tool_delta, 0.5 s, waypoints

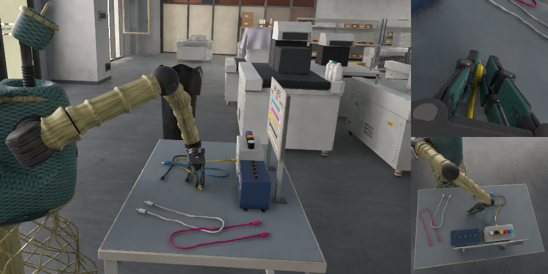R -3 695 1520, 18 52 -84, -98 1 -20, 14. Base. Camera 726, 1 30 95, 100 -3 0

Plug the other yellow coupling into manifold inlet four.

R519499493505496496486 B501500499
